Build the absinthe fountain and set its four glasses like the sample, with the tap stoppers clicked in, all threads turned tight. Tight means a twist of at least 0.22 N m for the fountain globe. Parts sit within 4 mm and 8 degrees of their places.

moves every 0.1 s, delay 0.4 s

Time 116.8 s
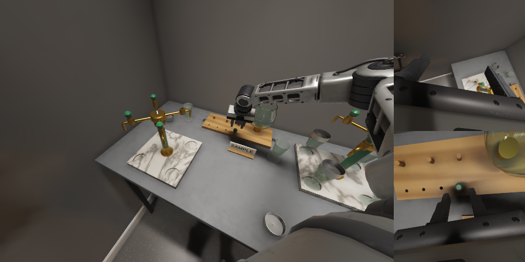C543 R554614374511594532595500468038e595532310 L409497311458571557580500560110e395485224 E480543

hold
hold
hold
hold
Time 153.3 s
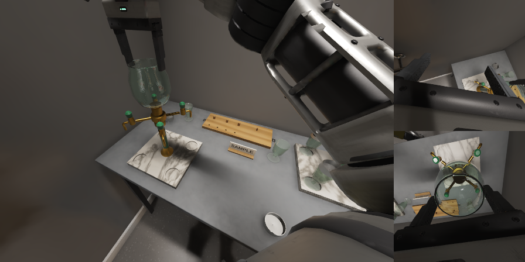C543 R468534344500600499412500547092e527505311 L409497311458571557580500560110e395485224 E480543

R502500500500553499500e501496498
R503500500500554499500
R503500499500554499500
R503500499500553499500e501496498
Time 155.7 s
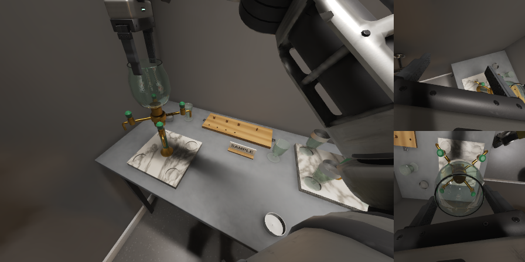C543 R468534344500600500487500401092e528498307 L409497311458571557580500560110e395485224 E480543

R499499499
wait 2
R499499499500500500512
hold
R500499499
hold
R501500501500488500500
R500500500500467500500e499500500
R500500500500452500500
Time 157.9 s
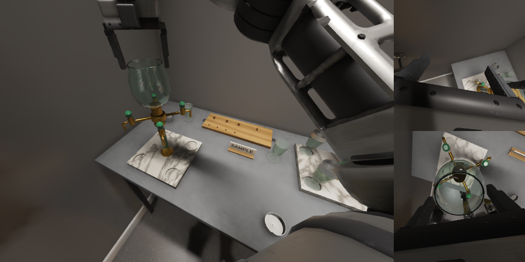C543 R468534344500600500598500520104e527501309 L409497311458571557580500560110e395485224 E480543

R500499500500446500500
R500501500500446500500
R500501500500447500500e500501501
R500500500500447500500
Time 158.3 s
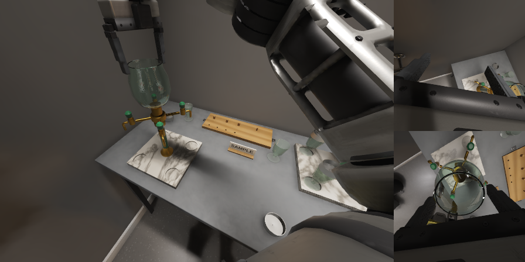C543 R468534344500600500555500584104e527502309 L409497311458571557580500560110e395485224 E480543

R500499500500446500500
R500500500500446500500
R500500500500446500500e501500500
R500500500500446500500
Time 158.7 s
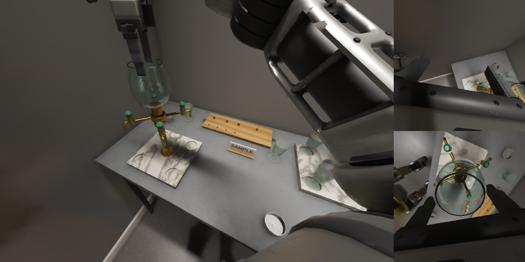C543 R468534344500600499479501598104e527503310 L409497311458571557580500560110e395485224 E480543

R500500500500447501500
R500501500500447501500
R500500501500446500500e500501499
R500500500500446500500
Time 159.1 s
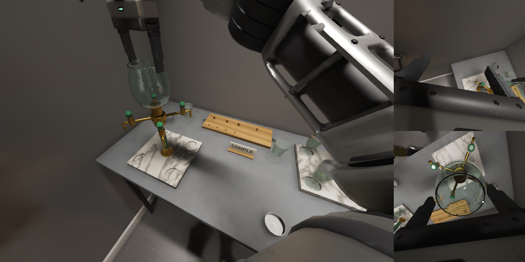C543 R468534344500600500415501553104e527504310 L409497311458571557580500560110e395485224 E480543

R499499500500446500500
R500500500500458500500
R500501500500479500500
hold
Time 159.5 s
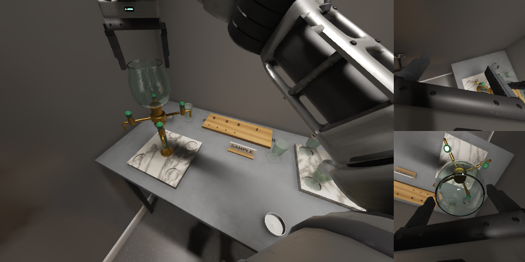C543 R468534344500600500403500477104e527505311 L409497311458571557580500560110e395485224 E480543

hold
hold
hold
hold
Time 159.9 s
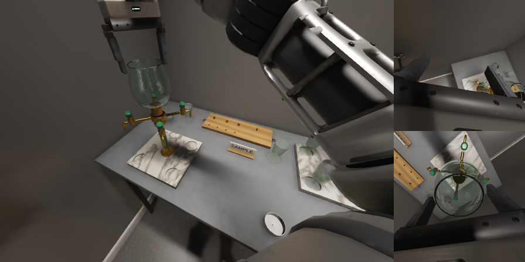C543 R468534344500600500425500434104e526506311 L409497311458571557580500560110e395485224 E480543

R500500501
hold
hold
hold
R500500500500500500484
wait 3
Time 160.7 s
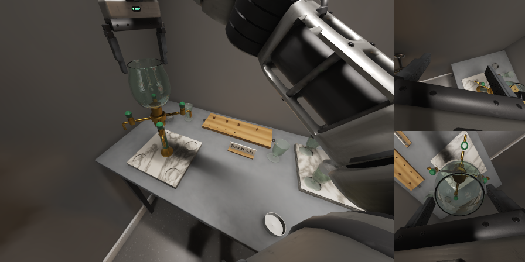C543 R468534344500600500424500435104e526506311 L409497311458571557580500560110e395485224 E480543

R500500500500512500500
R500500500500533500500e503496498
R501500500500548500500
R501500500500553500500
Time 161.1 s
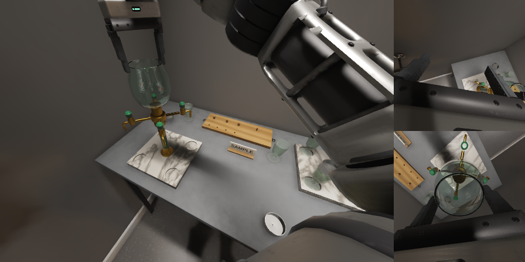C543 R468534344500600500424500435089e526506311 L409497311458571557580500560110e395485224 E480543

R501500500500554500500
R501500500500554500500
R501500500500554500500e500495499
R501500500500553499500
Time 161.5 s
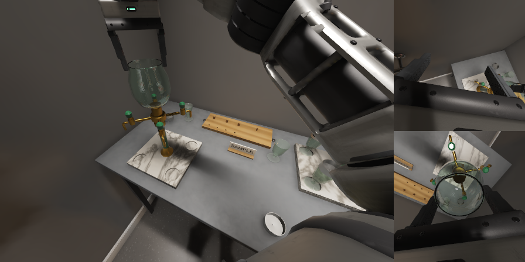C543 R468534344500600500402500480090e527505311 L409497311458571557580500560110e395485224 E480543

R501500500500553499500
R501500500500554499500
R501500500500554500500
R501500500500554500500e501496498
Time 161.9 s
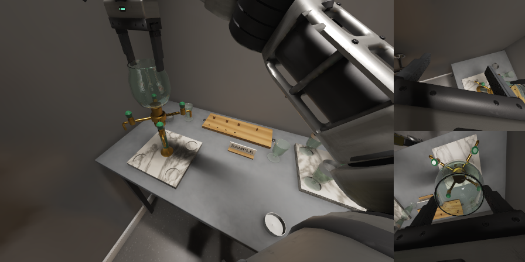C543 R468534344500600500417500556090e527504311 L409497311458571557580500560110e395485224 E480543

R501500500500553499500
R501500499500553499500
R501500499500554500500
R501500499500554500500e502495499
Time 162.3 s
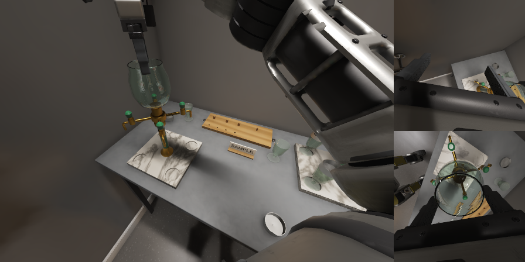C543 R468534344500600500482500598090e527504310 L409497311458571557580500560110e395485224 E480543

R501500499500553500500
R501500499500553500500
R501500499499554500500
R501500499499554500500e499495497
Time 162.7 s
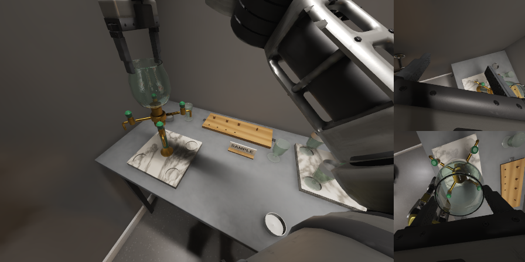C543 R468534344500600500558500582090e527503310 L409497311458571557580500560110e395485224 E480543

R501500499500553500500
R501500499500553500500
R501499499500554500500
R501499499500554500500
